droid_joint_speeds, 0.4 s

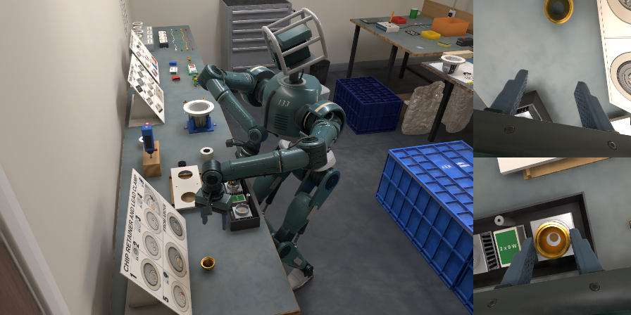R joints 115 -11 -112 106 -91 76 134, 354 73 85, 40 -14 -90, -34 -94 0, 44. L joints 108 39 -117 72 -71 81 65, 563 283 122, -1 0 -100, 60 -80 0, 60. Torso joints 325. Base. Camera 949 1037 971, -44 -70 -57, -85 53 0

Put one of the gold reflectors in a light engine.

[0.00, 0.00, 0.00, 0.00, 0.00, 0.00, 0.00, 0.65, -0.42, -0.31, 0.02, -1.12, 0.11, -0.03, -0.04, 0.45, 0.000, 0.000, 0.000, 0.000]
